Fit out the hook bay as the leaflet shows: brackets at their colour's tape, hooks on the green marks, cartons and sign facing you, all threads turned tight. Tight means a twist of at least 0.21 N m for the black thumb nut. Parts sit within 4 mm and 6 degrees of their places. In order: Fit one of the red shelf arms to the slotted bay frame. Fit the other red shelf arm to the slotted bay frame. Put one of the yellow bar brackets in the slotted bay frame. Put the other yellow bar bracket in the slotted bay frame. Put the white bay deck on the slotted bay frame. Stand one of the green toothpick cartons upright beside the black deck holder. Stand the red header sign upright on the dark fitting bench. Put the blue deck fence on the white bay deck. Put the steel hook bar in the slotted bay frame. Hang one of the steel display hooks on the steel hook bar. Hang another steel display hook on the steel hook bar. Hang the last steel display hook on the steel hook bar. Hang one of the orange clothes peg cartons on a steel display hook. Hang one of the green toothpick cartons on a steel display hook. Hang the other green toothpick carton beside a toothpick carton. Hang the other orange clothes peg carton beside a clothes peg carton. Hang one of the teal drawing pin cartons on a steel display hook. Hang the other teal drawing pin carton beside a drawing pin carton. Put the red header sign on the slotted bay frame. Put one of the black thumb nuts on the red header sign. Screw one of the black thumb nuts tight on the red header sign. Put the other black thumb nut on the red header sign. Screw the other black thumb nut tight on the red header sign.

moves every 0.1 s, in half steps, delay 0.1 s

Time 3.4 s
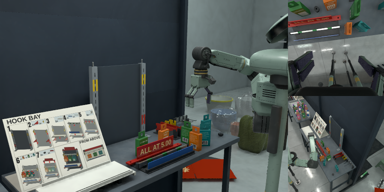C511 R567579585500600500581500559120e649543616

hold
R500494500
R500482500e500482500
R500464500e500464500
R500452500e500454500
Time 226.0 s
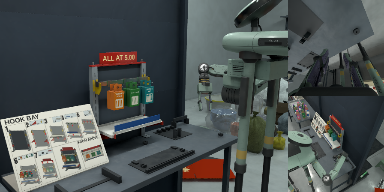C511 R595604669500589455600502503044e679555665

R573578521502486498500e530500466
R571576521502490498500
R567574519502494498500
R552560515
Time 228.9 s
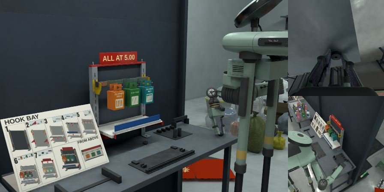C511 R618640670514590458595500532030e688568655

R494442501
R478420501502504500500e487436510
R460410503502508500500e474414520
R448406505502512500500e469422522
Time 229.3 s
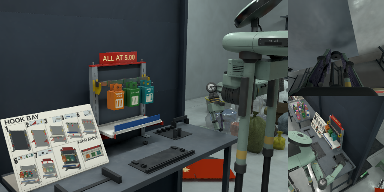C511 R616629670514590459595499531030e688561655

R442410504502516500500
R438414502502520500500
R434414503502522502500
R432412503504524501500
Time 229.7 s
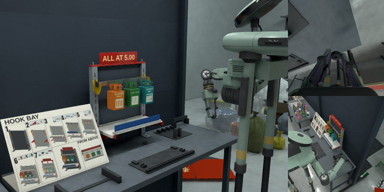C511 R606612671511591460597498522030e681546660

R434416501504524501500e464464519
R431416499502526502500
R431416499502528502500
R429416499502530502500e458460516
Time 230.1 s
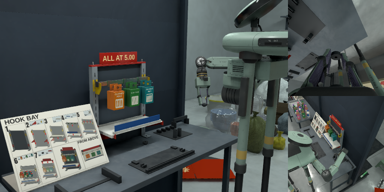C511 R590591671503593462600498503030e673537664

R427418498502530502500e457482526
R425422498500530502500e453488528
R425424500500530502500e449488529
R423424500500530502500e444490532
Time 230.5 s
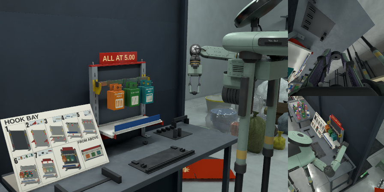C511 R576575671495593464599499484030e664531668

R419424499500530502500e438496534
R417426501501530504500e432500535
R417432501499530504500e431492527
R416432503499530504500e426486522
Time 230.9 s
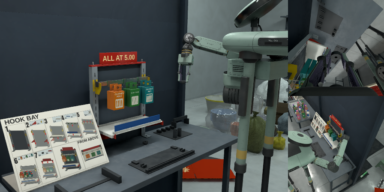C511 R559559670487593467593500462030e650529675

R414434503498528502500e423484516
R410434504496526503500e415486515
R410436504497526504500e414484509
R410438504499526504500e412488506
